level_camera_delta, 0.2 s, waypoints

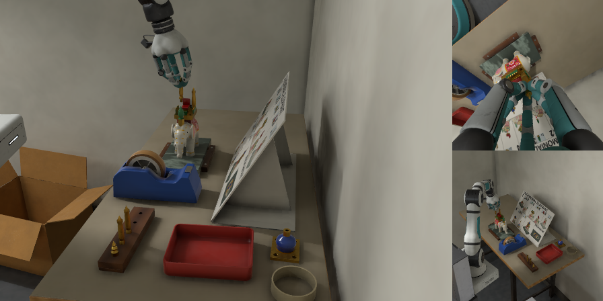R -129 315 1181, 25 97 7, 97 -25 -5, 7, tips 0 -12 146, 11 -4 146, 8 9 147, -7 9 147, -10 -4 147. Camera 547, 1 41 91, 100 -1 0

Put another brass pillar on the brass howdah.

R500511500501500500493t501511493i489504494m490487491r508487491l515506491
